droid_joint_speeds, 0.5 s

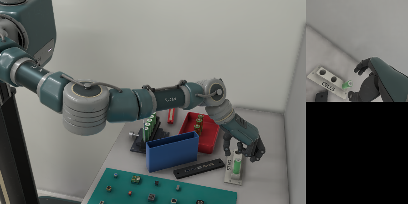R joints 82 27 -92 68 55 -57 55, 730 -93 895, 1 1 -100, 100 -4 1, 52, tips 14 13 124, 24 80 126, 6 80 125, -10 41 65, -21 39 59. Torso joints 683. Base. Camera 655 -917 1568, -18 83 -54, 98 21 0

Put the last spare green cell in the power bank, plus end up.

[-0.04, -0.01, 0.00, 0.00, -0.05, 0.03, 0.05, 0.54, 0.002, 0.013, 0.000, 0.000, -0.012, 0.000, 0.000, -0.012, 0.000, 0.000, 0.000, 0.000, 0.000, 0.000, 0.000, 0.000, 0.000, 0.000, 0.000]
